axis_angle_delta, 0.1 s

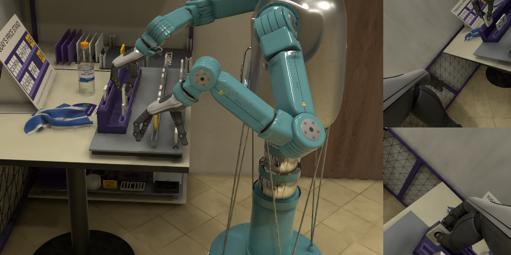R 521 144 957, 5 1 -100, 98 21 5, 4, tips 15 35 124, 23 54 125, 7 54 125. L 304 464 974, 0 0 -100, -100 0 0, 96, tips 15 12 123, 21 -106 124, 4 -106 125. Base. Camera 1 1589 1599, 18 -87 -45, -97 -22 4

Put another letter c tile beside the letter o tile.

right position: 4.6 -1.2 2.1; rotation: 0.43 -0.89 -0.16 0.2; gripper: 0.0; thumb: 0.1 0.9 -0.3; index: -0.1 -0.5 -0.2; middle: 0.0 -0.5 -0.2
left position: 0.0 0.0 0.0
